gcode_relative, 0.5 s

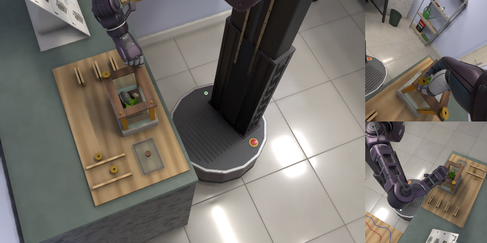R 363 -119 1049, -1 0 -100, 4 100 0, 11, tips 13 24 104, 13 56 105, 6 38 52, -8 35 47, -19 35 43. Base. Camera 697 476 2066, -28 -31 -91, -77 64 2

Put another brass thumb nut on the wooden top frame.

G91 G1 X0.3 Y-0.1 Z-3.9 A-0.4 B-0.3 C-17.5 S0.0
